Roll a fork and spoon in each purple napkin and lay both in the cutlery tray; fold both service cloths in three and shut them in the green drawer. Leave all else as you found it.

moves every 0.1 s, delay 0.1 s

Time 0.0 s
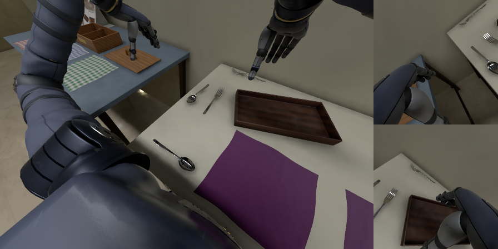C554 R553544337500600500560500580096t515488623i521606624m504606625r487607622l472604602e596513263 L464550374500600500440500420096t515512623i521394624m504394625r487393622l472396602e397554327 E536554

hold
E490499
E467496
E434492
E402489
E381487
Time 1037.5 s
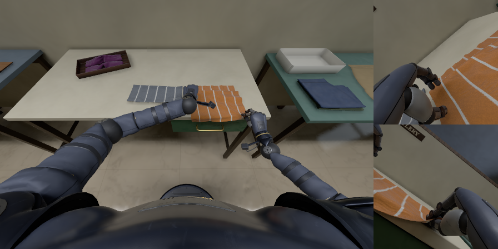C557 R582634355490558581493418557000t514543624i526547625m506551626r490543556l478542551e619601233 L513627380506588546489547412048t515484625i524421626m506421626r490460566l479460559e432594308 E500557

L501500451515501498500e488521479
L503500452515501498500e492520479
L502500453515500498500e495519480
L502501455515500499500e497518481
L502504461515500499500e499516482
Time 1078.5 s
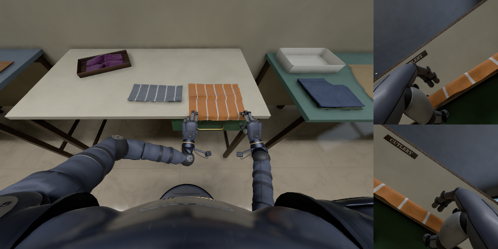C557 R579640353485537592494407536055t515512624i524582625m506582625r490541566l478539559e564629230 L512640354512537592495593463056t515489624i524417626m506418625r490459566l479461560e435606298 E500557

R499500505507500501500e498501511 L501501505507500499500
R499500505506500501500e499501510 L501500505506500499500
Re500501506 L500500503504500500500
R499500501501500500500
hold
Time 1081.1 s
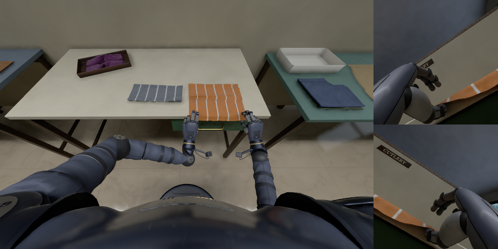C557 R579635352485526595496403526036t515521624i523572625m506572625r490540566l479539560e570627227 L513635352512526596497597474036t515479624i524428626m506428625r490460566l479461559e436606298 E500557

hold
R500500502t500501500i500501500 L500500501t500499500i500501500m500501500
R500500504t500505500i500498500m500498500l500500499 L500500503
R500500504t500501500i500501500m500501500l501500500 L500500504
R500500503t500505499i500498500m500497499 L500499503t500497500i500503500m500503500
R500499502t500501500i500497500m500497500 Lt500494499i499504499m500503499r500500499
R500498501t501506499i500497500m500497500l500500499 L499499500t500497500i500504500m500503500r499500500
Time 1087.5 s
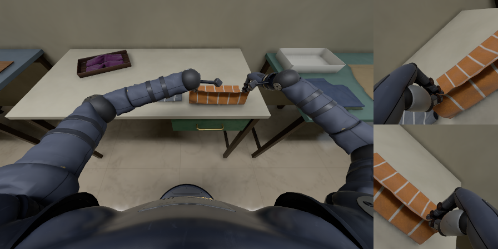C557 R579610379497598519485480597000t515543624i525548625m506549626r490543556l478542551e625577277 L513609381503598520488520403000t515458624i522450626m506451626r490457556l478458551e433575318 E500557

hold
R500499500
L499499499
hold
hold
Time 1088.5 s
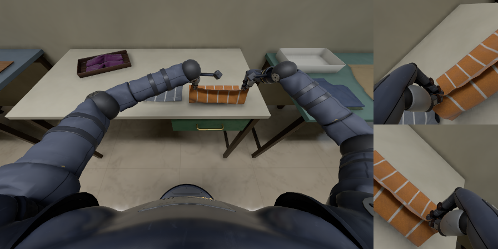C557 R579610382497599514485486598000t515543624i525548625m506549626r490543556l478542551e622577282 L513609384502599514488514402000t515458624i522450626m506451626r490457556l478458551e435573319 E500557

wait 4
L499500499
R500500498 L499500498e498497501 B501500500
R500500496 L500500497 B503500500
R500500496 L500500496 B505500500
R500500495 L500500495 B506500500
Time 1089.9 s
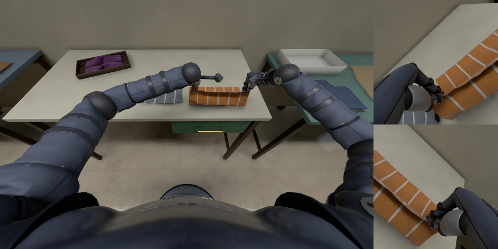C557 R579609378497599514485485598000t515543624i525548625m506549626r490543556l478542551e625576278 L513609379502599514488514402000t515458624i522450626m506451626r490457556l478458551e433573319 E500557

R500500487e507493492 L499500487 B513500500
R500500486 L500500486 B514500500
R499500486 L500500485 B514500500
R500500485 L500500485 B515500500
R500500484 L500500485 B516500500
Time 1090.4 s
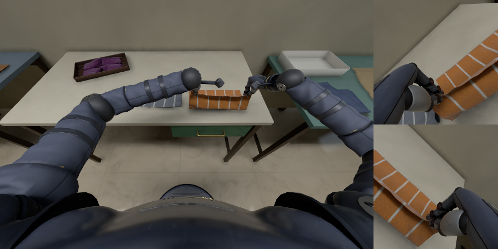C557 R579610370498599514485485598000t515543624i525548625m506549626r490543556l478542551e628573273 L513609371502599514488514402000t515458624i522450626m506451626r490457556l478458551e431575318 E500557

R500499485 L500500485e496500499 B516500500
R500500484 L499500484e496499499 B516500500
R500500483 L499500483 B516500499
R500500484 L500500483 B516500499
R500500484 L500500484 B516500500
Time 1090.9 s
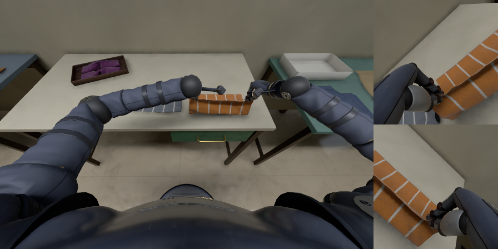C557 R579610361498599514485485598000t515543624i525548625m506549626r490543556l478542551e632570266 L513609362502599514488514402000t515458624i522450626m506451626r490457556l478458551e429576317 E500557

R500500485 L500500485 B516500500
R500500485 L500500486 B515500500
R500500485 L500500486 B515500500
R500500486 L500500485 B514500500
R500499488 L500500487 B513500500
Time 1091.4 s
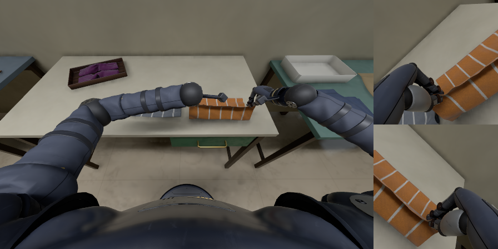C557 R579610352497599514485486598000t515543624i525548625m506549626r490543556l478542551e635566259 L513609354502599514488514402000t515458624i522450626m506451626r490457556l478458551e429578316 E500557

R500500488 L499500488 B512500500
R500500488 L499500489e499498501 B511500500
R500500490 L500500490 B510500500
R500499491 L500499492 B508500500
R500499493 L500499493 B507500500
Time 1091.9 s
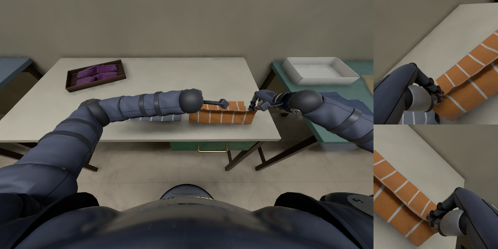C557 R579610346497599514485486598000t515543624i525548625m506549626r490543556l478542551e637562255 L512609348502599514488514402000t515458624i522450626m506451626r490457556l478458551e428578316 E500557

R500500494 L500500493 B506500500
R500500495 L500500495 B505500500
R500500497 L500500497 B503500500
hold
hold
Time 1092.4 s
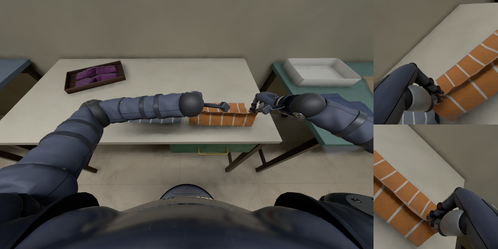C557 R579610343497599514485486598000t515543624i525548625m506549626r490543556l478542551e638560252 L513609345502599514488514402000t515458624i522450626m506451626r490457556l478458551e429579315 E500557

hold
hold
R500501511496500499500 L499501511495500500500
R500502522491500498500 L499502521491500501500
R499504526489500498500 L499504525490500502500
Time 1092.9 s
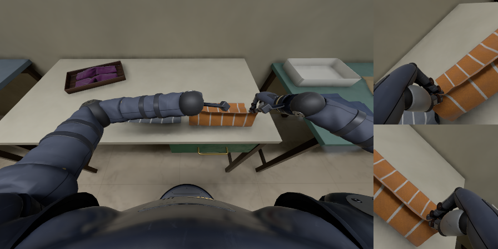C557 R579610345498599512485488598000t515543624i525548625m506549626r490543556l478542551e637562255 L513609346502599511488511401000t515458624i522450626m506451626r490457556l478458551e429579316 E500557

R499505524489500498500 L499505524490500501500
R499505521490499498500 L499505522490500501500
R499505520490499498500 L499506520490500501500
R499508520491500498500 L500508520491500501500
R499510521492500498500 L500510521492500501500
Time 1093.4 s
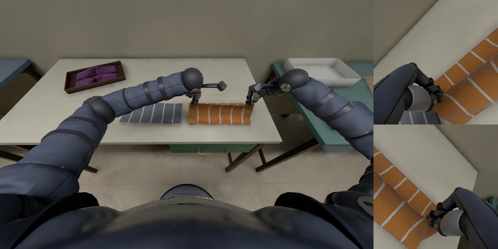C557 R579612357501600491484509598000t515543624i525548625m506549626r490543556l478542551e629572273 L512612358499600491488491401000t515457624i522450626m506451626r490457556l478458551e432576317 E500557

R500513520492500498500 L500513521492500501500
R500514519492500498500 L500514519492500501500
R500514516492500499500 L500515516492500501500
R500514513492500499500 L500515514492500501500
R501515511493500498500 L501515512493500501500
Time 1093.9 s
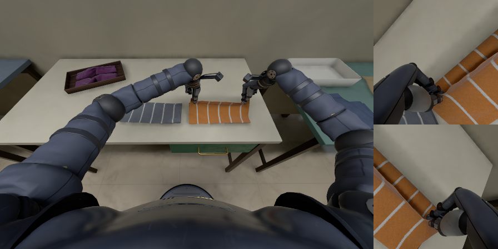C557 R579619367504597475484526595000t515543624i525548625m506549626r490543556l478542551e619577286 L512619368497597474488474404000t515457624i522450626m506451626r490457556l478458551e440575318 E500557

R501514510493500498500 L500514509493500501500
R500514508493500498500 L500514507493500501500
R500514506493500498500 L500514507493500501500
R500513505493500499500 L500514505493500501500e515495501
R500513504494500499500 L500513503494500501500e513493501
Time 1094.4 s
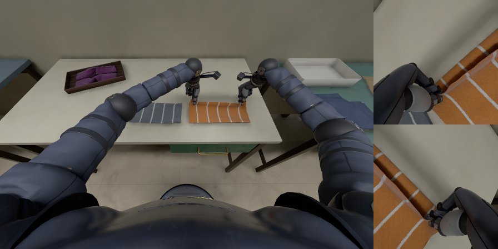C557 R579627372506592461485540590000t515543624i525548625m506549626r490543556l478542551e610578295 L513628373495592461489460409000t515457624i522450626m506451626r490457556l478458551e450575318 E500557

R500508502 L500507502496500500500e508496500
R500501500499500499500 Le502498500
R500499499
hold
hold
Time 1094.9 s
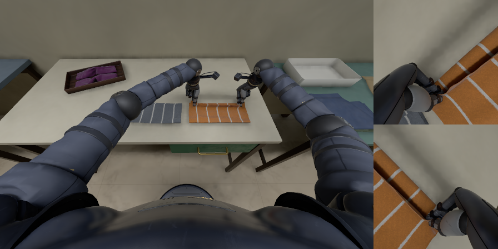C557 R579631372508589455486546588000t515543624i525548625m506549626r490543556l478542551e607578298 L513631374495589455489454412000t515457624i522450626m506451626r490457556l478458551e453573319 E500557

hold
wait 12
R500501500 L500501500
R500502500t503528486i494486493m499486491 L500502500t504473487i497516493m499514491
Rt502519491i496493497m500492494r500499502l500499501 Lt503481491i499509496m499508493r500501502l500501501e499495502
Rt500502498i499504500m500504498r500499504l501498505 Lt501498497i501496500m500496497r500501504l500501503
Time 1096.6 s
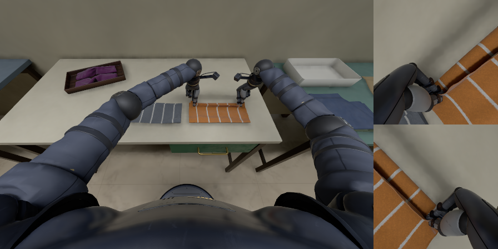C557 R579631372508589455486546588000t515543624i525548625m506549626r490543556l478542551e607579298 L513631374495589455489454412000t515457624i523450626m506451626r490457556l478458551e453573319 E500557

Rt499489500i500512501m500512499r500497507l500499506 L499499501t500511500i500490499m501488499r500503507l501503506
Rt500487500i500513500m500513500r500498507l501499507 Lt500513501i500487500m502488500r500502507l501502507
Rt500486501i499512498m500512501r500499505 Lt499513502i500491499m501490501r500501505
Rt500495500i500506499m500504500 Lt500505501i500497500m500497501
Ri500501500m500500501r500500502 Lt500501500r500500502
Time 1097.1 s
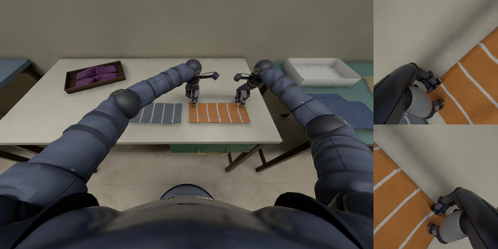C557 R579631372508589455486546588015t515531624i524561625m506563625r490540564l479540559e607579298 L513631374495589455489454412016t515468624i524437625m506438625r490460564l479461559e453572319 E500557

Rm500498500r500500501 Lm500501500
R500500501t500501500 L501500501i500501500
R500500502 Le502494502
R500500503 L500500502
R500500503t500497500i500503500m500503500 L498500503t500503500i500497500m500497500
